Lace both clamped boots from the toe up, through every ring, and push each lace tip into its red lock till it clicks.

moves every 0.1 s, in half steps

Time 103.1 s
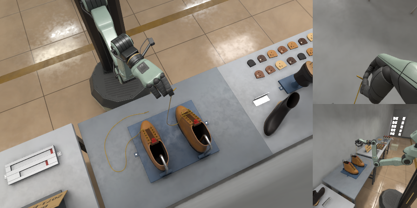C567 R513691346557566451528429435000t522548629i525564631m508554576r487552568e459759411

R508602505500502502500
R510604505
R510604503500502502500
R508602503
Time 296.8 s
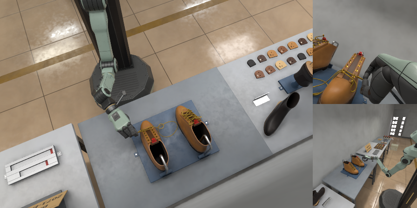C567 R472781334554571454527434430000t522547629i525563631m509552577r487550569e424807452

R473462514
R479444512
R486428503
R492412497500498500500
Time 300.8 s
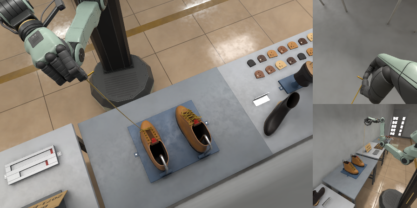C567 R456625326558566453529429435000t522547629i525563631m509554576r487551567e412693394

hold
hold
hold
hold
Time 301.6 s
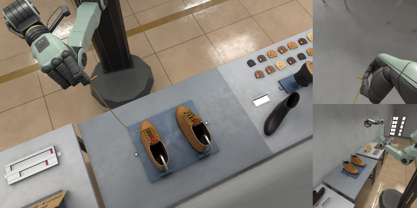C567 R457631327557567452528429435000t522547629i525563631m509554576r487551567e413701392

R508588503500504504500
R506598503500506504500
R508602501500506504500
R510604503500504504500
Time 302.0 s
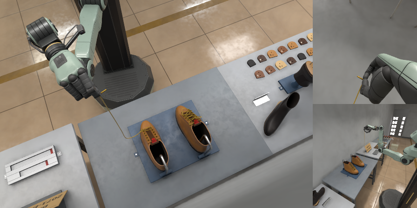C567 R458655327553568449527430434000t522547629i525563631m509554576r487551567e417722392

R510604503501506506500
R508602503501506506500
R510602503501504506500
R508604503501506506500
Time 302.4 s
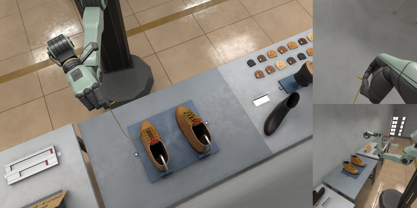C567 R460678328548569446527430434000t522547629i525563631m509554576r487551567e421744396

R508604503500506504500
R510602503500506504500
R510602503501506506500
R508602503501506506500
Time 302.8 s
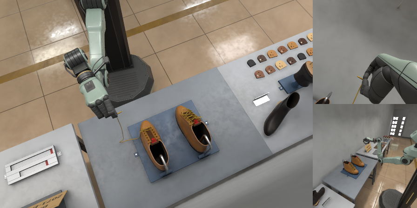C567 R462701328543571444526431433000t522547629i525563631m509554576r487551567e424764405

R508604503500506504500
R508604503500506504500
R508604503500506504500
R510604503500506504500
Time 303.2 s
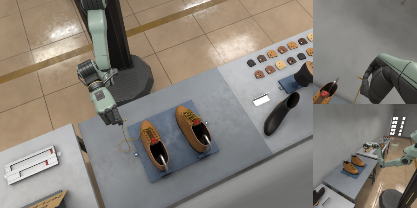C567 R464725329538572442524431431000t522547629i525563631m509554576r487551567e427782418

R510604503501506506500
R508602503501506506500
R508602503500506504500
R508604503498506504500
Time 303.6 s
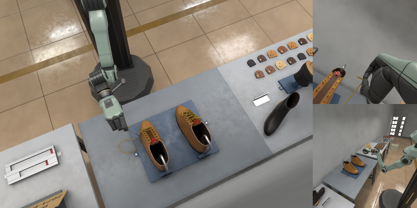C567 R465745330533573440524432430000t522547629i525563631m509554576r487551567e428796434

R512600505498506504500
R517592507501508506500
R529570512501516508500
R544548518501520510500
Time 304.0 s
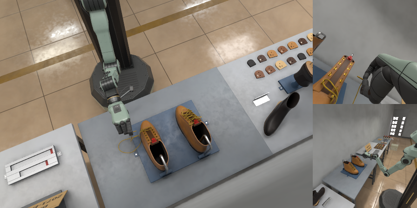C567 R469768331524574438521433429000t522547629i525563631m509554576r487551567e431805448

R552526524501522512500
R554512525503520510500
R546508524503514506500
R536508519
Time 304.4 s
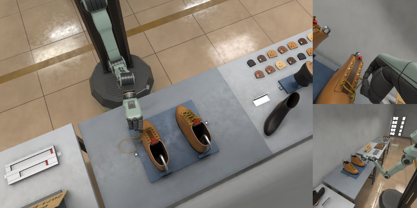C567 R480772336510576436515435425000t522547629i525563631m509554576r487551567e438806453

R527512512500502502500
R520512504
R514512497
R505512492
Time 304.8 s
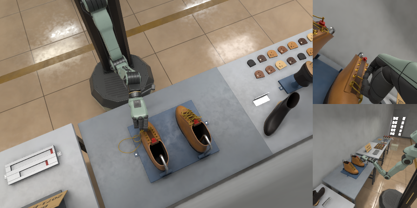C567 R484775338509576436515435425000t522547629i525563631m509554576r487551567e440806455

R501506494
hold
R500500500
hold
hold
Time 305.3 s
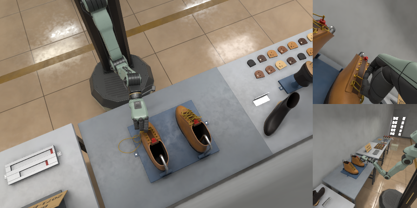C567 R485776337509576436515435425000t522547629i525563631m509554576r487551567e440806455

R498500498500498500500
R498500498500498498500
R504502500
R510502501500498500500
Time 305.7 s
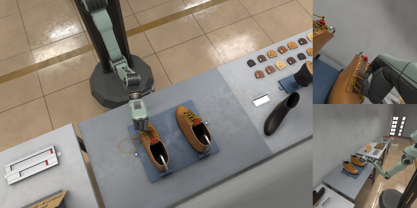C567 R485776337510576436516435425000t522547629i525563631m509554576r487551567e440806455

R512502501500496496500
R510502501501492492500
R508504499503488490500
R508504499503486488500
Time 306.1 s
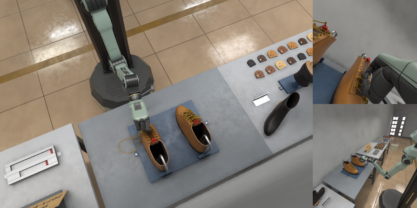C567 R488776337518576438517435426000t522547629i525563631m509554576r487551567e439806455

R510504499503486486500
R508502499503486484500
R508502501503486486500
R506502501503488488500
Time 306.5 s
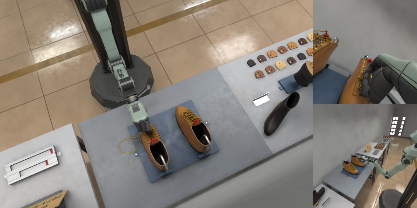C567 R490777337532575442518435426000t522547629i525563631m509554576r487551567e436807455

R506500499501492492500
R502500500
hold
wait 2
Rt501504497i501496497m500500502r500499503
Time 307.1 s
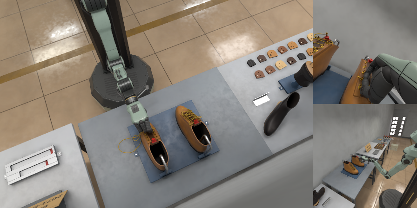C567 R491777337537574444518435426000t522547629i525563631m509554576r487551567e435807454

Rt501499498i500503498m500499505r500499506
Rt500496499i499507499m499498511r500496509
Rt500495500i499508500m499499507r500497508
R500500500t500496501i499505501r500499506
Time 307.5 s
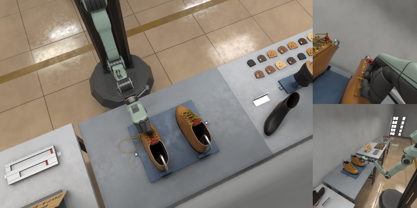C567 R491777337537574444518435426000t522544628i524569630m508552585r487548576e435807454

Rm500500503
R494494504m500499504r500501502
R489488509m500500503
R487486511m500501502
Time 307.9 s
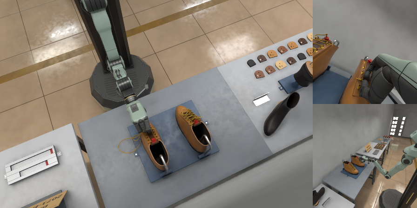C567 R490776338537574444518435426000t522542629i524571631m508552588r487549580e435807455

R487486511
R493492507
hold
hold
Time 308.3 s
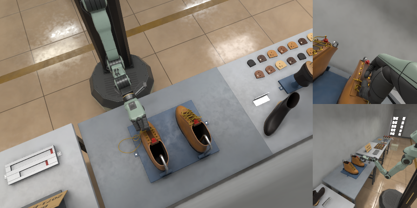C567 R488774340537574444518435426001t522542629i524571631m508552589r487549580e434807455

R508500503493510509500
R519500508488520519500
R523502512484522523500
R523502512482522524500
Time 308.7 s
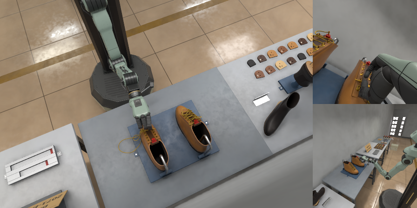C567 R491774341522572434517431430001t522542629i524571631m508553589r487549580e438808458

R523502510484522521500
R521502508484522521500
R520506504486520519500
R520512498487516517500
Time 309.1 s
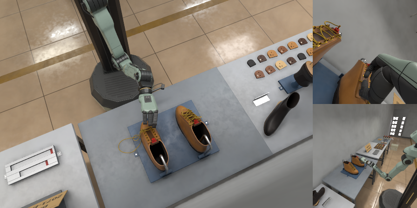C567 R494775342499565424517426435001t522542629i524571631m508553589r487549580e443808462

R513514491493510511500
R505512488
R499510488
R497508490
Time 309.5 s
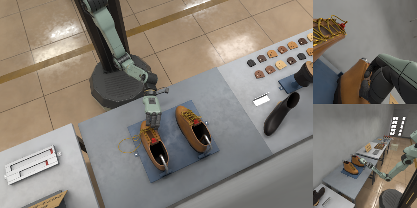C567 R496777340493563423518424437001t522542629i524571631m508553589r487549580e445807462

R499506494
hold
hold
hold
Rt500503500i500496500
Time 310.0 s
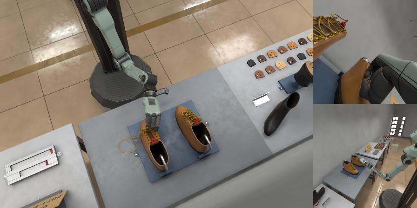C567 R496778339493563423518424437001t522542629i524571631m508553589r487549580e445807461

Rt500505500i501495500
Ri501495500
Rt500504500i501495500
Rt500503500i500496500
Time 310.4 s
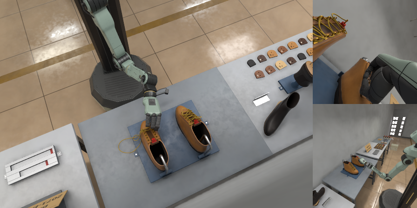C567 R496778339493563423518425437000t522547629i525565631m508553589r487549580e445807461

Rt500503500
R504500502t500501499i500498498r500500499
R512500501t501503497i501496497m500500497r500500497
R518498502t501505496i501493495m500500496r500500496
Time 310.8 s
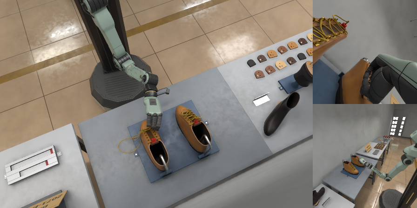C567 R497778339493563423518425437000t522548628i525564631m508553588r487549579e445807461

R521496506i501494496
R519492514t501506497m500500496r500500497
R516486523m500500496r500500497
R512474527m500500496r500500497
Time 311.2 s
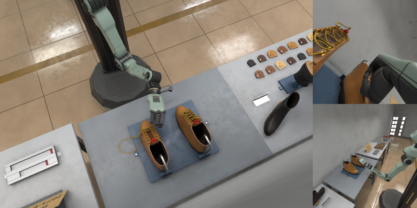C567 R502776343493563423518424437000t522548628i525563630m508553582r487549574e447807462

R507462532m500500496r500501497
R506446528i501494497m500500496r500501497
R509430517500498500500
R515416509502498502500m500501497r500501497
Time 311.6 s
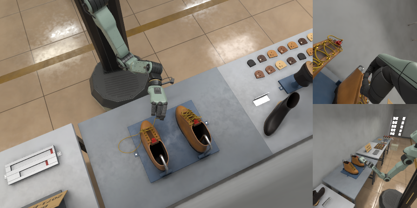C567 R503763348493563422519424437000t522548628i525563630m508553578r487550571e451805460

R516406505502498502500
R518400502
R518398502502498502500m500500499r500501498
R518396502
